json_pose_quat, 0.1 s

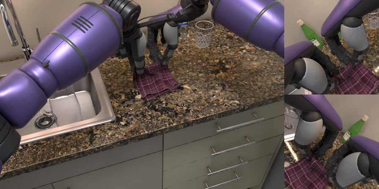R 988 -38 69, -13 8 -99, 84 54 -6, 0, tips 27 72 216, 41 96 219, 11 96 218, -18 75 98, -39 73 89. L 960 59 70, -6 -13 -99, -100 -1 6, 0, tips 27 -70 215, 41 -96 219, 10 -96 217, -17 -75 98, -38 -74 89. Camera 113 202 713, 73 -13 -67, -21 -98 -4
{"right": {"position": [0.988, -0.038, 0.069], "rotation": [0.074, -0.478, -0.875, -0.005], "gripper": 0.000, "thumb": [0.027, 0.072, 0.216], "index": [0.041, 0.096, 0.219], "middle": [0.011, 0.096, 0.218], "ring": [-0.018, 0.075, 0.098], "little": [-0.039, 0.073, 0.089]}, "left": {"position": [0.960, 0.059, 0.070], "rotation": [0.065, 0.709, -0.702, 0.025], "gripper": 0.000, "thumb": [0.027, -0.070, 0.215], "index": [0.041, -0.096, 0.219], "middle": [0.010, -0.096, 0.217], "ring": [-0.017, -0.075, 0.098], "little": [-0.038, -0.074, 0.089]}}

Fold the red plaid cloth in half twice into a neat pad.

{"right": {"position": [0.999, -0.034, 0.059], "rotation": [0.076, -0.480, -0.874, -0.001], "thumb": [0.028, 0.084, 0.212], "index": [0.039, 0.089, 0.216], "middle": [0.011, 0.090, 0.216], "little": [-0.038, 0.072, 0.090]}, "left": {"position": [0.971, 0.063, 0.058], "rotation": [0.071, 0.709, -0.701, 0.023], "thumb": [0.028, -0.081, 0.212], "index": [0.040, -0.089, 0.217], "middle": [0.011, -0.092, 0.215], "ring": [-0.018, -0.074, 0.098]}}
